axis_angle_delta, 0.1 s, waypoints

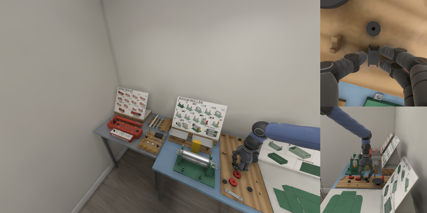R 743 -302 35, 0 1 -100, -95 -30 0, 25, tips 0 -25 177, 15 23 178, -15 23 178. Base. Camera 138 30 826, 75 35 -56, 42 -91 -1

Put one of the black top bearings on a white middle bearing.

position: 0.0 0.0 0.0; gripper: 1.6; thumb: 0.0 0.5 0.0; index: 0.0 -0.5 0.0; middle: 0.0 -0.6 0.0
base: 0.0 0.0 0.0
